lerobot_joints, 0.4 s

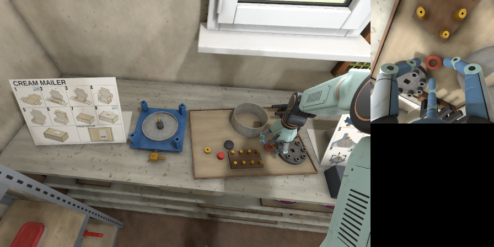R joints 0 41 95 0 38 -29, 527 2 874, 0 0 -100, 87 49 0, 53, tips 0 -35 147, 30 17 147, -30 17 146. Torso joints 302. Base. Camera 40 234 1545, 56 20 -81, 33 -94 0
{"j1.pos": -0.3, "j2.pos": 41.5, "j3.pos": 94.9, "j4.pos": -0.2, "j5.pos": 37.7, "j6.pos": -29.1, "grip.pos": 37, "thumb_x.pos": 0.0, "thumb_y.pos": -34.9, "thumb_z.pos": 146.6, "index_x.pos": 29.8, "index_y.pos": 17.1, "index_z.pos": 146.6, "middle_x.pos": -30.0, "middle_y.pos": 17.1, "middle_z.pos": 146.4, "t1.pos": 302.0, "forward.pos": 0.0, "left.pos": 0.0, "turn_left.pos": 0.0}

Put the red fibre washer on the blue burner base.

{"j1.pos": -0.6, "j2.pos": 43.8, "j3.pos": 94.3, "j4.pos": -0.2, "j5.pos": 35.9, "j6.pos": -28.7, "grip.pos": 38, "thumb_x.pos": 0.0, "thumb_y.pos": -35.0, "thumb_z.pos": 146.3, "index_x.pos": 30.0, "index_y.pos": 17.1, "index_z.pos": 146.3, "middle_x.pos": -30.1, "middle_y.pos": 17.1, "middle_z.pos": 146.2, "t1.pos": 301.9, "forward.pos": 0.1, "left.pos": -0.3, "turn_left.pos": 0.0}
